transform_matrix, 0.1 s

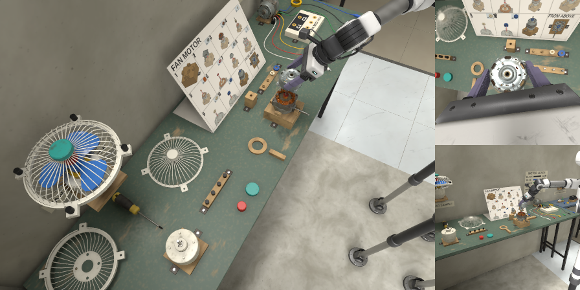R 740 71 197, 56 20 -80, 32 -95 0, 75. Base. Camera 548 732 913, 31 -39 -87, -84 -53 -6
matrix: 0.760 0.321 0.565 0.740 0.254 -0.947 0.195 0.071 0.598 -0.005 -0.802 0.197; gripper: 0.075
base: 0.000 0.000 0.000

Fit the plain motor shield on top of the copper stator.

matrix: 0.758 0.322 0.567 0.741 0.254 -0.947 0.198 0.078 0.600 -0.006 -0.800 0.175; gripper: 0.065
